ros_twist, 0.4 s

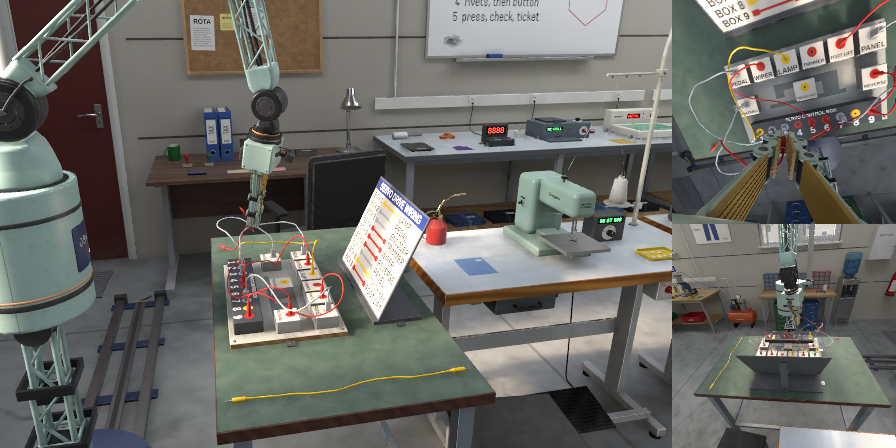R 585 84 1031, -16 14 -98, -37 -93 -7, 10. Base. Camera 489 -1459 1556, 20 92 -34, 98 -21 0

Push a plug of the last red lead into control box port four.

twist: {linear: {x: -0.046, y: -0.058, z: -0.178}, angular: {x: 0.13, y: 0.57, z: -0.11}}
gripper: {position: 0.000}
cmd_vel: {linear: {x: 0.000, y: 0.000}, angular: {z: 0.000}}
